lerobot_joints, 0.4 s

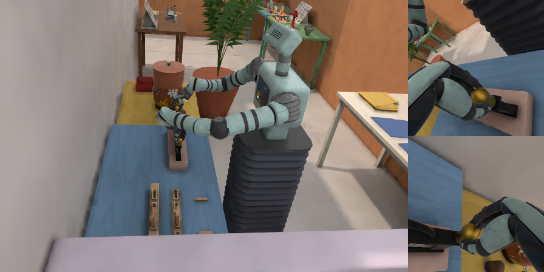R joints 27 44 -26 114 61 -123 113, 467 -287 179, 0 1 -100, 83 -55 -1, 23, tips 13 22 105, 18 58 106, 4 56 106. L joints 74 27 -73 58 147 -97 -65, 472 37 177, 0 0 -100, 68 73 0, 23, tips 13 -22 104, 17 -58 105, 3 -57 105. Torso joints 366. Base. Camera 595 1384 1113, -15 -82 -55, -99 12 9
{"right_j1.pos": 26.8, "right_j2.pos": 43.8, "right_j3.pos": -26.1, "right_j4.pos": 114.3, "right_j5.pos": 60.7, "right_j6.pos": -123.2, "right_j7.pos": 113.0, "right_grip.pos": 28, "right_thumb_x.pos": 12.8, "right_thumb_y.pos": 21.6, "right_thumb_z.pos": 104.5, "right_index_x.pos": 17.6, "right_index_y.pos": 57.8, "right_index_z.pos": 106.1, "right_middle_x.pos": 3.8, "right_middle_y.pos": 55.9, "right_middle_z.pos": 105.7, "left_j1.pos": 74.3, "left_j2.pos": 26.9, "left_j3.pos": -73.2, "left_j4.pos": 58.5, "left_j5.pos": 147.5, "left_j6.pos": -96.8, "left_j7.pos": -64.6, "left_grip.pos": 28, "left_thumb_x.pos": 13.0, "left_thumb_y.pos": -22.0, "left_thumb_z.pos": 104.3, "left_index_x.pos": 17.5, "left_index_y.pos": -57.5, "left_index_z.pos": 105.4, "left_middle_x.pos": 3.5, "left_middle_y.pos": -57.1, "left_middle_z.pos": 105.4, "t1.pos": 365.6, "forward.pos": 0.0, "left.pos": 0.0, "turn_left.pos": 0.0}

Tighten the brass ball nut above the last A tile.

{"right_j1.pos": 28.2, "right_j2.pos": 36.6, "right_j3.pos": -24.5, "right_j4.pos": 111.6, "right_j5.pos": 64.1, "right_j6.pos": -141.0, "right_j7.pos": 130.5, "right_grip.pos": 10, "right_thumb_x.pos": 15.0, "right_thumb_y.pos": 41.3, "right_thumb_z.pos": 97.8, "right_index_x.pos": 17.2, "right_index_y.pos": 42.2, "right_index_z.pos": 101.5, "right_middle_x.pos": 4.1, "right_middle_y.pos": 47.9, "right_middle_z.pos": 103.0, "left_j1.pos": 76.8, "left_j2.pos": 12.2, "left_j3.pos": -66.3, "left_j4.pos": 37.5, "left_j5.pos": 152.5, "left_j6.pos": -131.8, "left_j7.pos": -77.0, "left_grip.pos": 9, "left_thumb_x.pos": 12.8, "left_thumb_y.pos": -41.4, "left_thumb_z.pos": 98.2, "left_index_x.pos": 16.5, "left_index_y.pos": -42.0, "left_index_z.pos": 101.1, "left_middle_x.pos": 3.9, "left_middle_y.pos": -49.4, "left_middle_z.pos": 102.7, "t1.pos": 365.1, "forward.pos": 0.1, "left.pos": -0.1, "turn_left.pos": 0.0}
